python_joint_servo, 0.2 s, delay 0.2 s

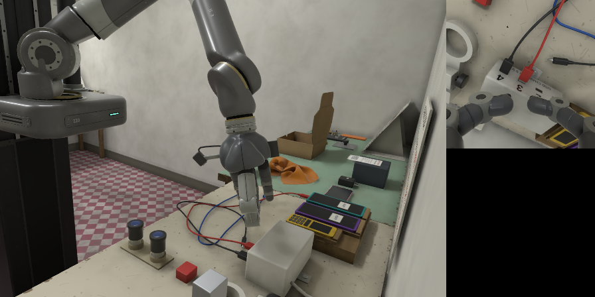R joints -41 47 -49 115 -106 -33 32, 623 -23 853, 28 -11 -95, -23 96 -17, 16, tips 0 -21 158, 30 124 158, 0 18 160, -30 125 156. Torso joints 752. Camera 751 -535 1146, -36 89 -28, 92 39 7
arm.servo_j([-0.716, 0.820, -0.863, 2.008, -1.844, -0.570, 0.557])
arm.gripper.move(0.016)
arm.move_thumb(0.000, -0.021, 0.158)
arm.move_index(0.030, 0.124, 0.158)
arm.move_middle(0.000, 0.018, 0.160)
arm.move_ring(-0.030, 0.125, 0.156)
torso.move(0.752)

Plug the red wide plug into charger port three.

arm.servo_j([-0.736, 0.788, -0.851, 2.031, -1.932, -0.494, 0.171])
arm.gripper.move(0.015)
arm.move_thumb(0.000, -0.020, 0.158)
arm.move_index(0.030, 0.126, 0.156)
